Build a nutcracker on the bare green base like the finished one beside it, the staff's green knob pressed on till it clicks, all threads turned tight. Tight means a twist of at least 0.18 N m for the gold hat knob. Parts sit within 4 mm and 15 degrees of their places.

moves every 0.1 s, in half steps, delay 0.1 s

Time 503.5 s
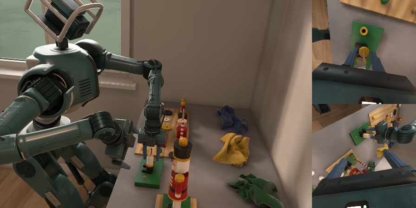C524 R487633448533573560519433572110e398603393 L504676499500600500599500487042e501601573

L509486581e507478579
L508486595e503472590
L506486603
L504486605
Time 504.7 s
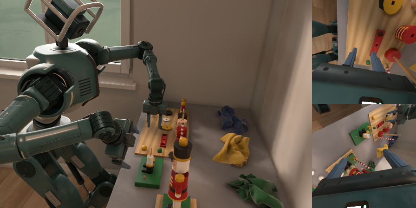C524 R487633448533573560519433571110e398603393 L506671562499600500599501488042e483593633

L502498606
L497502607500500500500
L500502606
L500504606
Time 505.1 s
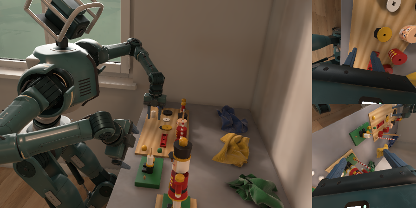C524 R487633448533573560519433571110e398602393 L505670585499600500599501488042e466593648

L500506606
L500508606
L500514604
L499520598
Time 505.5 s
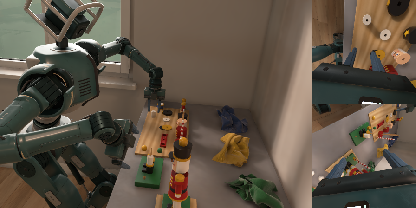C524 R487633448533573560519433571110e398602393 L505671605499600500599501488042e454594654

L499526577
L500528553
L501518527
hold
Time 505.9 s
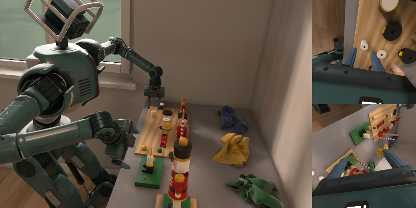C524 R487633448533573560519433572110e398602393 L505677622499600500599501488042e445595657

hold
hold
hold
Re502512500 L502518500500498500500e504516499
L502538502e508516500
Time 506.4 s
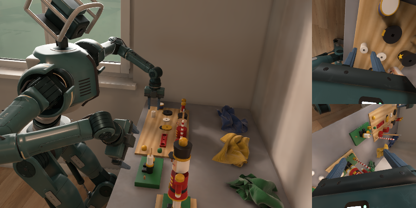C524 R487633448533573560519433572110e398602393 L505677623499600500599501488042e445595658

L500542502
L502532500
L500520500
hold
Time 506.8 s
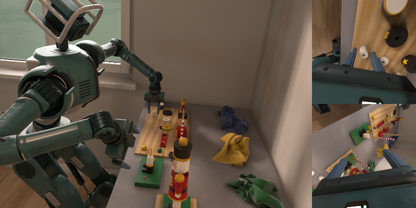C524 R487633448533573560519433572110e398604393 L505685623499600500599501489042e447598657

hold
L500500500500500500475
hold
hold
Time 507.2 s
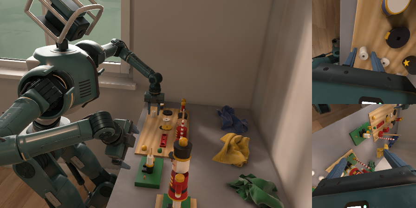C524 R487633448533573560519433572110e398604393 L505686623499600500599501489032e447598657

hold
hold
hold
L500500500500500500492
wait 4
L499480485
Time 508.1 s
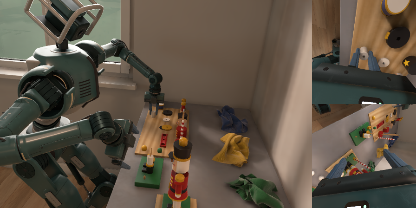C524 R487633448533573560519433572110e398604393 L505686623499600500599501489024e447598657

L498458469
L499450441
L499454414
L498458398
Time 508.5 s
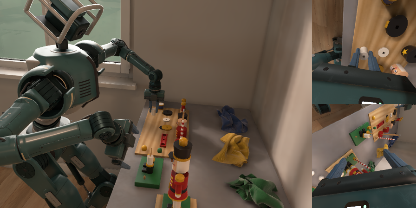C524 R487633448533573560519433572110e398604393 L505677611499600500599501489024e450597656

L498462396e564490474
L498466394e574486468
R500500500 L498470394
L497472393
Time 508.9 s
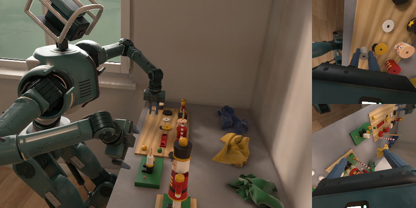C524 R487633448533573560519433572110e398604393 L505669589499600500599501489024e465595649

L497470393
L498472394
L499474392e576488425
L499476392e571484420
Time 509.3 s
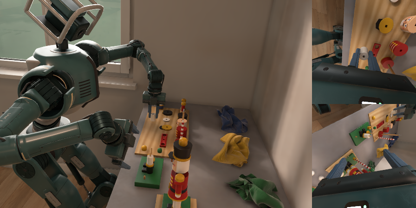C524 R487633448533573560519433572110e398604393 L505664569499600500599501489024e477594639

Re500498500 L499476392e566484413
L499476392
L497478391
L497482391
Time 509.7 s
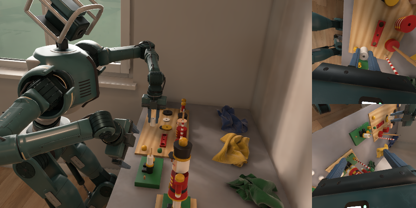C524 R487633448533573560519433572110e399603393 L504659545499600501599501489024e492591621

L497480391
L499484392e528492398
L499488392e520492396
L499492390e513498392
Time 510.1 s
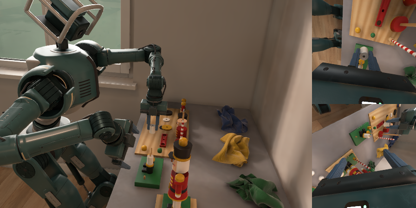C524 R487633448533573560519433572110e398603393 L504655519499600501599501489024e501589593

L498498394e506506397
L497506412e499504412
L498510436e496506436
L500508467
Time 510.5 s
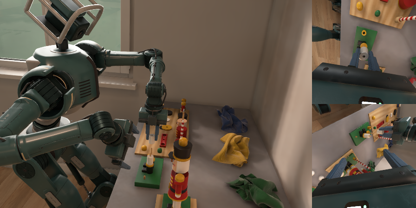C524 R487633448533573560519433572110e398604393 L504656500499600501599501489024e501590574

hold
L500502500500502500500
hold
L500500500
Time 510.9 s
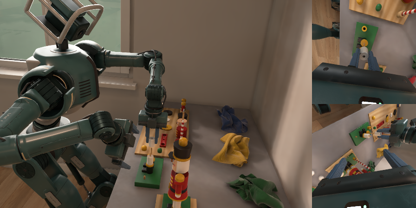C524 R487633448533573560519433572110e398604393 L504656499500600500599500488024e501591573

hold
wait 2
L502506502
L501512504
L502518502
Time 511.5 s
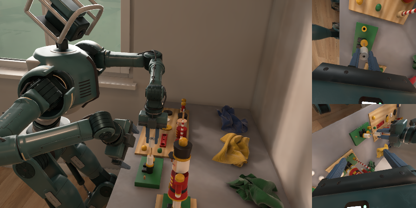C524 R487633448533573560519433572110e398604393 L504657499500600501599501488024e501591573

L500518500
L500520500
L500526500
L500540500
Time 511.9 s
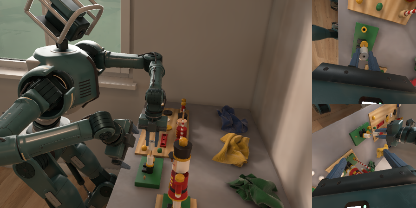C524 R487633448533573560519433572110e398604393 L504662499499600500599501488024e501594573

L500552500
L500548500
L500536500
L500520500
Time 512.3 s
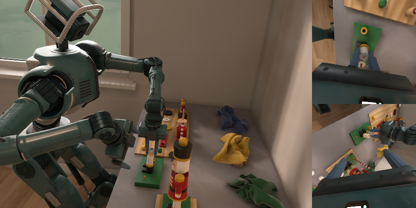C524 R487633448533573560519433572110e398604393 L504671499499600501599501488024e501599572

hold
hold
L500502500500500500512
hold
hold
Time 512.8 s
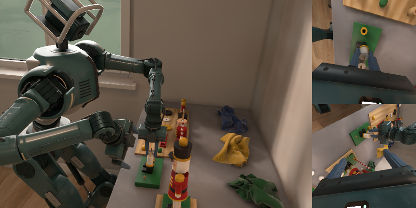C524 R487633448533573560519433572110e398604393 L504672499500600501599500488032e501600572

hold
hold
hold
L503494527
L507488556e506484554
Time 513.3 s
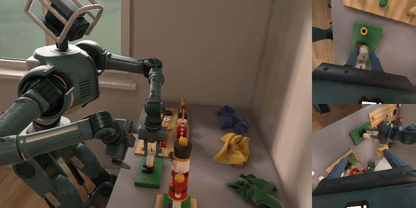C524 R487633448533573560519433572110e398604393 L504672500500600501599501488036e501600572

L510486585e505480580
Re500500500 L511486602e499480598
L511490608e493482607
L511490608500498500522
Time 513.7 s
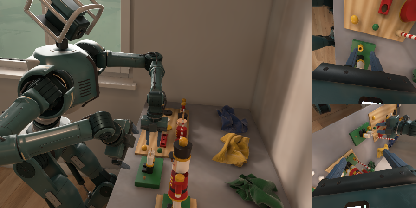C524 R487633448533573560519433571110e398603393 L506669519500600500599500488036e502597588

L509494610
L509496612
L511498610
L511498610e453492595
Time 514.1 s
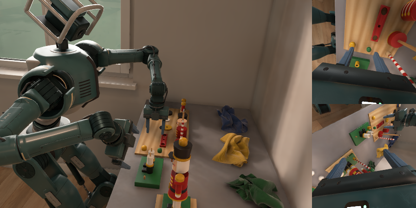C524 R487633448533573560519433571110e398604393 L508668545500600500599500489058e494594616

L509500610e448488588
L509500610
L509502610
L509502610
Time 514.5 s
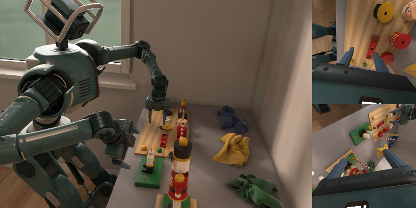C524 R487633448533573560519433571110e398603393 L510668568500600500599500489058e481593635

L509502610
L509502610
L509504610
L511506610
